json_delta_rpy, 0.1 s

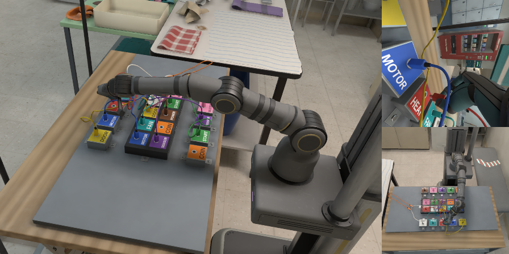R 712 -152 96, -6 -66 -75, 99 -13 4, 2, tips 14 29 104, 13 49 105, 6 38 52. Base. Camera 344 777 780, 6 -77 -63, -99 -15 9

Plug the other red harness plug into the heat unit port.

{"arm": {"position": {"x": -0.1, "y": 0.1, "z": -2.7}, "rotation": {"roll": 0.0, "pitch": 0.2, "yaw": 0.0}, "grip": 0.00}}
